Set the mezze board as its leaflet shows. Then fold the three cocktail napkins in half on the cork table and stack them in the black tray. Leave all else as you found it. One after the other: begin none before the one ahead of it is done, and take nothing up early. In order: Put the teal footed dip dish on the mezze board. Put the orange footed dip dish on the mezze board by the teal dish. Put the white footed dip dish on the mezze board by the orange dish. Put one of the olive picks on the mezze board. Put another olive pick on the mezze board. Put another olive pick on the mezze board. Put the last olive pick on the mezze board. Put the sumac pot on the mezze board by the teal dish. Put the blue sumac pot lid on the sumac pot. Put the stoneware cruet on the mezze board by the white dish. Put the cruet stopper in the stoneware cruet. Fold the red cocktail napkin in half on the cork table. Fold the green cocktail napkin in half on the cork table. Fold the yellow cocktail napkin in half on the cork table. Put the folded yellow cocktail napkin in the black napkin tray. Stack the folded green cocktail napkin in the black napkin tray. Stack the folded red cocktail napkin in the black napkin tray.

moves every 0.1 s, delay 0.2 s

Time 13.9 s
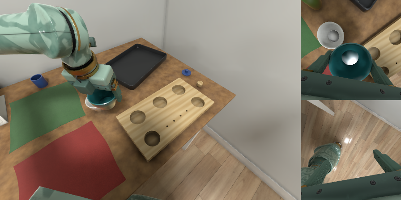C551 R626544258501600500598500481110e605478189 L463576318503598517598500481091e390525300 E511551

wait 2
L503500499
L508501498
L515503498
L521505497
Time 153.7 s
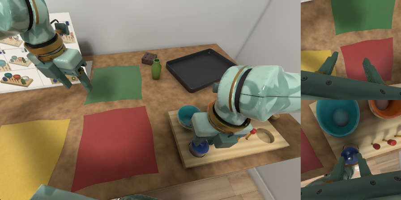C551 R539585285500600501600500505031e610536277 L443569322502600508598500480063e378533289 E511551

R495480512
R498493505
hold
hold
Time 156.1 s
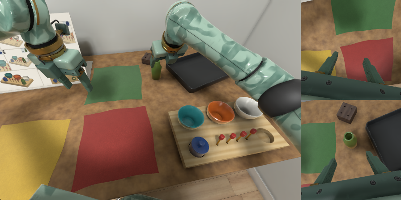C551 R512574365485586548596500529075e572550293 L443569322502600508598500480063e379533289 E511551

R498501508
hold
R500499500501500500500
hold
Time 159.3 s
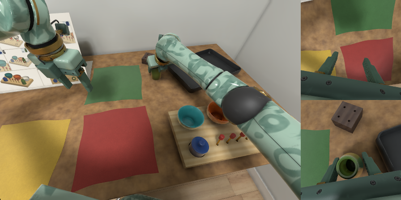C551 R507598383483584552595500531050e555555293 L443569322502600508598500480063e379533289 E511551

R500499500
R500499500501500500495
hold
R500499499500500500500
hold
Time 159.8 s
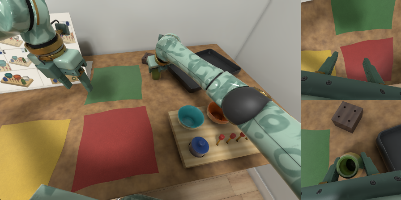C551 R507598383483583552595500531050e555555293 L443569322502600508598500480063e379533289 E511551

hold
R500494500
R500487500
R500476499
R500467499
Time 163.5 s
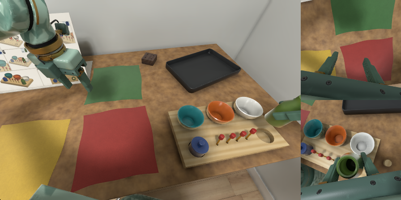C551 R594573301463583541574500567050e637535210 L443569322502600508598500480063e378533290 E511551

R501527498
R500517499
R500507499
hold
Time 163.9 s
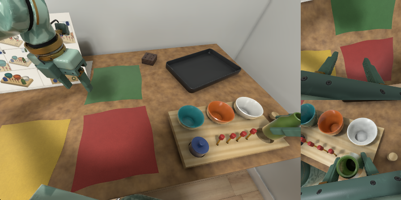C551 R598585298462583540573500569050e636530206 L443569322502600508598500480063e378533289 E511551

hold
hold
R500500500
R500501500
R500503500
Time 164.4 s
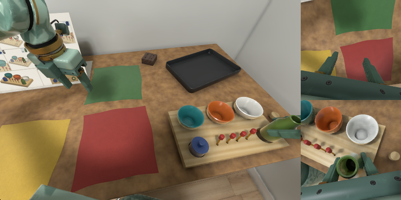C551 R598587297462583540573500568050e636530206 L443569322502600508598500480063e378533289 E511551

R500504500
R500505500
R500506500
R500506499
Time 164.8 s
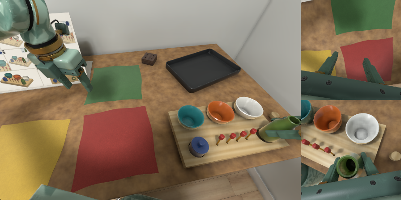C551 R598589298462583540573500568050e636531206 L443569322502600508598500480063e378533289 E511551

R500506499
R500507499
R500507500
R500506500
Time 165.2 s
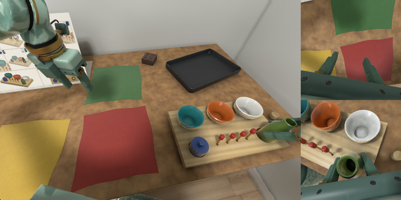C551 R598592298462583540573500568050e636532207 L443569322502600508598500480063e378533289 E511551

R500505499
R500503499
R500502499
R500502499499500500500
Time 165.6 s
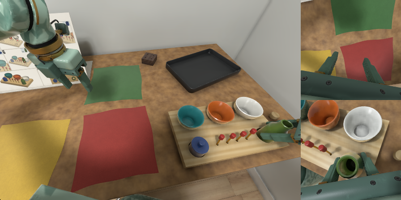C551 R598595298462583541573500568050e637533207 L443569322502600508598500480063e379533289 E511551

hold
hold
R500501500
R500500500
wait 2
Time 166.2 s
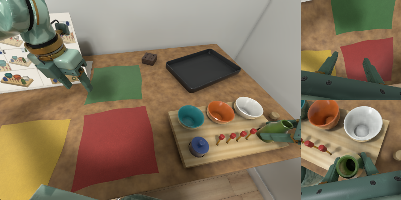C551 R598595298463583540573500568050e637533207 L443569322502600508598500480063e379533289 E511551

R500500499500500500516
hold
hold
hold
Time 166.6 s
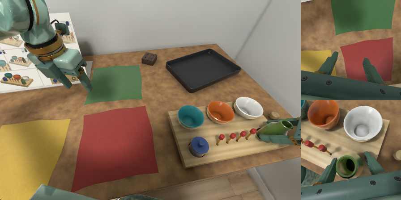C551 R598595298462583540573500568066e637533207 L443569322502600508598500480063e378533289 E511551

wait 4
R502495498
R504489496
R507480492
R510473489
R512467487
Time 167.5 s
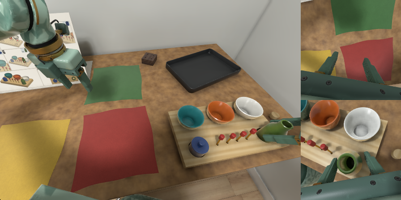C551 R599592297462584540573500569066e636531206 L443569322502600508598500480063e378533289 E511551

R513465488e493478482
R515469494498502499500
R517476501496505498500
R517486510493507497500
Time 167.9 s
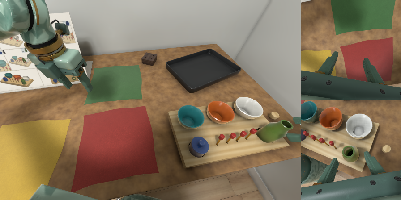C551 R604578292463584540573500568066e634521200 L443569322502600508598500480063e379533289 E511551

R516494515491509495500
R515498519491510494500
R516499520491511494500
R518499521491512495500
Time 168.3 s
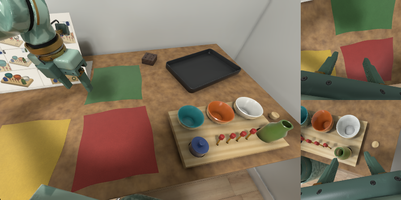C551 R611573296472590535580502560066e635525204 L443569322502600508598500480063e378533289 E511551

R517499522491512494500
R515499521491511493500
R513500520491511493500
R512503517491511494500
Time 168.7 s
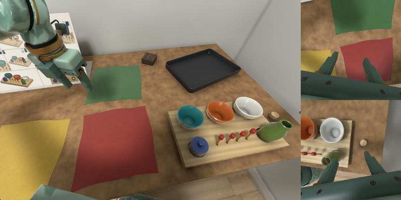C551 R618573304482594528588503547066e636547222 L443569322502600508598500480063e378533289 E511551

R510508516491511494500
R508517515490510495500
R505525515490510496500
R502530512491510497500
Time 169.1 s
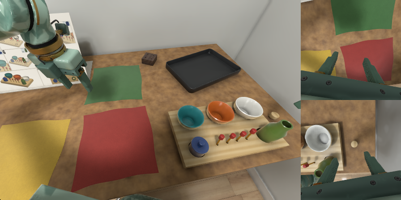C551 R624575312494599515595501530066e634549236 L443569322502600508598500480063e378533289 E511551

R500530509492509497500
R499523505494506498500
R499514503496504499500
R500506501
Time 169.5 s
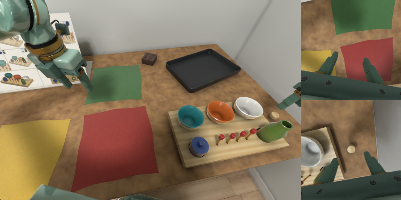C551 R624587317499600502599501517066e630553246 L443569322502600508598500480063e378533289 E511551

hold
hold
hold
R500502499500500499495
R500505499
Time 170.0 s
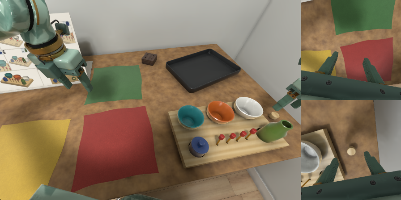C551 R624590318500600499599500514066e629554248 L443569322502600508598500480063e378533289 E511551

R500510499500500500495e498510498
R501514499501500500500
R501518499501500500495
R500519499
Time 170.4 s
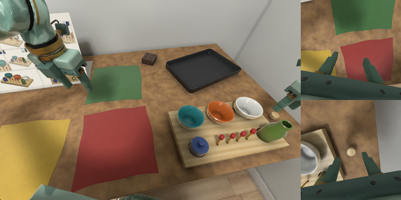C551 R625592317500600499599500514056e628556248 L443569322502600508598500480063e379533289 E511551

R500519499500500500495
R500517500
R500512500
R500507499
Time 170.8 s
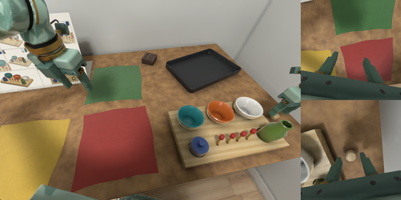C551 R625600317500600500599500514046e627560247 L443569322502600508598500480063e378533289 E511551

R500503499
hold
hold
R500499500500500500460
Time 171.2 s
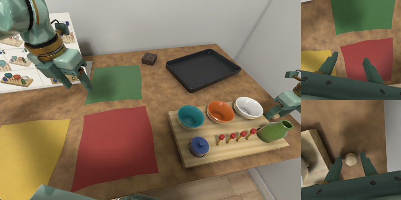C551 R625604317500600500599500514046e627562246 L443569322502600508598500480063e378533289 E511551

R500499499500500500460
R500499499500500500466
hold
hold
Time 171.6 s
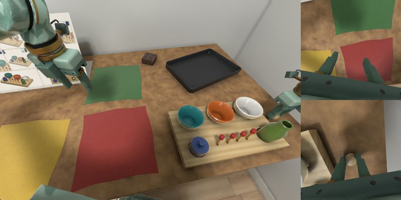C551 R625604317500600500599500514026e627562246 L443569322502600508598500480063e378533289 E511551

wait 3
R500495500
R500489500
R500479499
R499471499
R499464500
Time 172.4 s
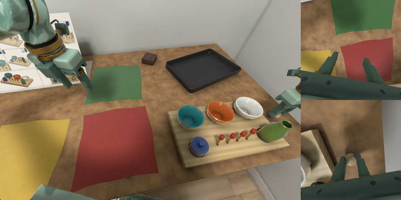C551 R625601317500600500599500514026e627561246 L443569322502600508598500480063e378533289 E511551

R500461500
R501459500
R500459499
R496460497
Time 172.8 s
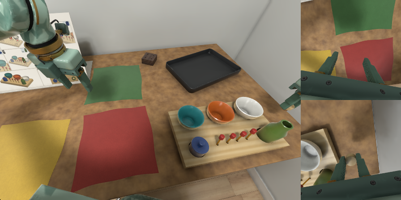C551 R625586317500600500599500514026e629553248 L443569322502600508598500480063e378533289 E511551

R492462493e505470497
R485470486e507471489
R478478479e508476483
R473488475e507484482
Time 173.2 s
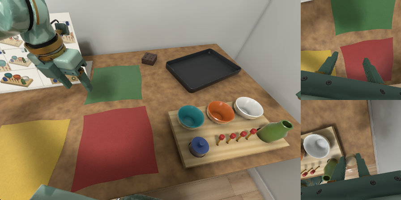C551 R623570315501600500599499514026e631542249 L443569322502600508598500480063e378533289 E511551

R470495474
R469499473
R470501473
R472502475
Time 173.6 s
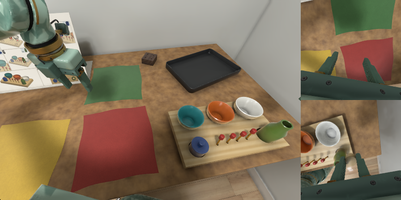C551 R611565305501600500599499514026e634534242 L443569322502600508598500480063e378533289 E511551

R476503479
R485507487
R494509495
R499507499
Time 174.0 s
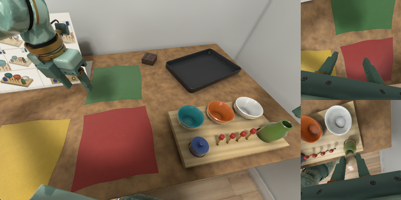C551 R600567296501600500599499514026e635533237 L443569322502600508598500480063e379533289 E511551

hold
hold
hold
R500501500
R500503500
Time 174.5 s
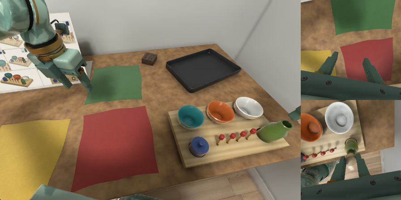C551 R600569295500600500599500514026e635534236 L443569322502600508598500480063e378533289 E511551

R500505499
R501507499
R501508499
R501507499
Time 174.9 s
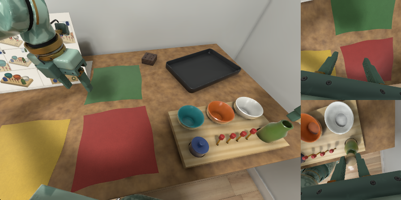C551 R600570295500600500599500514026e635535236 L443569322502600508598500480063e378533289 E511551

R500505499
R500504500
R500503500
R500503500
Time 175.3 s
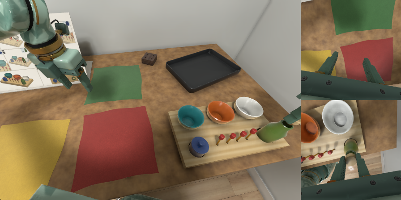C551 R600573295500600500599500514026e635536235 L443569322502600508598500480063e378533289 E511551

R500503499
R500503499
R500504499
R500504500
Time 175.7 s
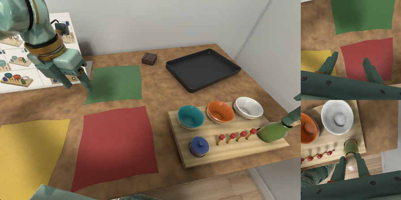C551 R600575295500600500599500514026e635537235 L443569322502600508598500480063e378533289 E511551

R500504500
R500503500
R500503499
R500503499
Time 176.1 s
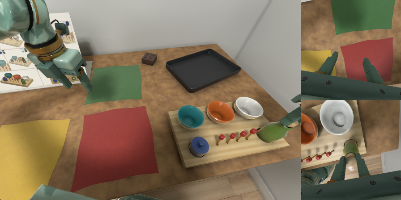C551 R600577295500600500599500514026e635537234 L443569322502600508598500480063e378533289 E511551

hold
hold
R500501500
R500502500
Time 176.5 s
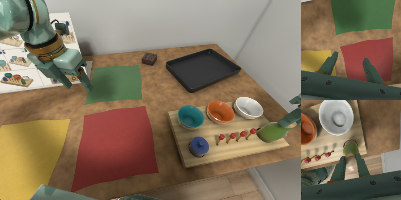C551 R600578295500600500599500514026e636538234 L443569322502600508598500480063e379533289 E511551

R500503499
R500504499
R500505500
R500506500500500500500
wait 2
R500507499
R500508499
R500510500
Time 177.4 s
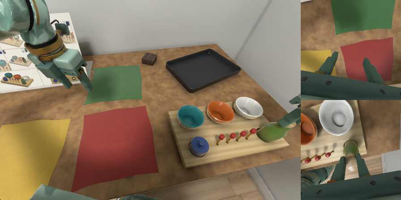C551 R601578295500600500599500514026e636538234 L443569322502600508598500480063e379533290 E511551

R500511500
R500513499
hold
R500514499
R500514499499500501500
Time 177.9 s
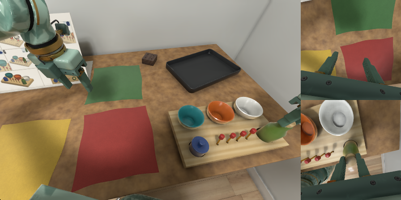C551 R601578296501600501599499514026e636538234 L443569322502600509598500480063e379533290 E511551

hold
hold
R500511500
R500510500
R500507499
